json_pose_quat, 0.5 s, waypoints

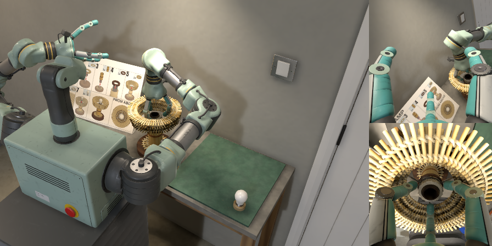R 496 14 191, -1 0 -100, -54 -84 1, 62, tips 0 -39 146, 33 19 146, -34 19 146. L 430 203 463, 79 -61 -7, -61 -79 0, 142, tips 0 82 147, 71 -41 147, -71 -41 147. Base. Camera -493 -588 1034, 72 34 -61, 45 -89 3
{"right": {"position": [0.496, 0.014, 0.191], "rotation": [0.002, 0.960, -0.281, -0.002], "gripper": 0.062, "thumb": [0.000, -0.039, 0.146], "index": [0.033, 0.019, 0.146], "middle": [-0.034, 0.019, 0.146]}, "left": {"position": [0.430, 0.203, 0.463], "rotation": [0.222, 0.693, -0.235, 0.644], "gripper": 0.142, "thumb": [0.000, 0.082, 0.147], "index": [0.071, -0.041, 0.147], "middle": [-0.071, -0.041, 0.147]}, "base": [0.000, 0.000, 0.000]}

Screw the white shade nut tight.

{"right": {"position": [0.496, 0.014, 0.187], "rotation": [0.002, 0.935, 0.356, -0.002], "thumb": [0.000, -0.038, 0.146]}, "left": {"rotation": [0.222, 0.693, -0.236, 0.644]}}
